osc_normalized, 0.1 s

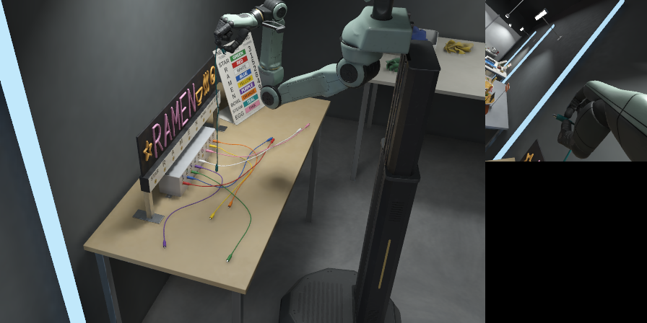R 552 -20 1513, 50 43 -75, 55 51 66, 0, tips 23 45 128, 25 69 131, 8 54 76, -13 52 68. Base. Camera 236 1708 2305, 11 -80 -59, -99 -14 0

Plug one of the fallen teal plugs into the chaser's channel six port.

[0.000, 0.000, 0.000, 0.000, 0.000, 0.000, 1.00, 0.000, 0.000, 0.000, 0.000, 0.000, 0.000, 0.000, 0.000, 0.000, 0.000, 0.000, 0.000, 0.000, 0.000, -0.002]
